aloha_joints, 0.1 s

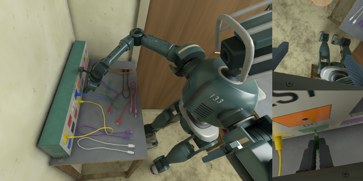R joints 89 57 -104 93 63 -58 60, 577 -349 64, 46 -11 -88, -24 -97 0, 8. L joints 157 52 -117 98 -47 113 -135, 340 279 445, 0 0 -100, 0 -100 0, 110. Torso joints 412. Base. Camera 560 215 740, -33 -56 -76, -93 34 15
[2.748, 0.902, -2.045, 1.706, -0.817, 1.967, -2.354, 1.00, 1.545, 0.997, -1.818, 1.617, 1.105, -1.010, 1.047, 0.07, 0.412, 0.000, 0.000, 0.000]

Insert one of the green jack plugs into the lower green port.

[2.745, 0.900, -2.046, 1.704, -0.818, 1.967, -2.356, 1.00, 1.539, 0.976, -1.812, 1.570, 1.122, -0.999, 1.019, 0.00, 0.412, 0.000, 0.000, 0.000]
